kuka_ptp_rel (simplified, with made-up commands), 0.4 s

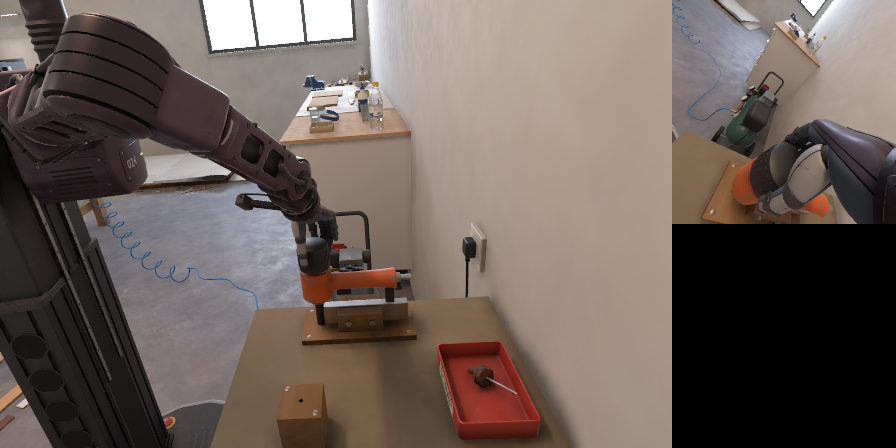R joints 114 54 -143 117 101 -18 -19, 425 -148 174, 0 -1 -100, 42 91 -1, 63, tips 12 1 105, 18 77 106, 3 77 105, -11 77 102, -23 78 91. Torso joints 720. Base. Camera 398 -809 524, 10 90 -41, 98 -15 -9

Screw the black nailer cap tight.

PTP_REL {A1 -14.77, A2 2.15, A3 20.33, A4 -8.91, A5 15.43, A6 -19.99, A7 -33.59}
GRIP(63.0)
SET_torso({t1 2.6})
